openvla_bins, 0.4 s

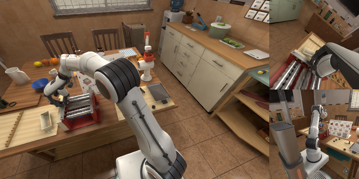R -460 86 709, -2 70 71, -94 22 -25, 11, tips 21 51 177, 34 83 178, 8 82 177, -14 61 80, -31 60 72. Base. Head -18 46. Camera 725, 0 -70 -72

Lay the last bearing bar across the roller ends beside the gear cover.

127 132 133 128 128 128 0 128 128 128 128 128 128 128 128 128 128 128 128 128 128 128 128 128 128 128 128
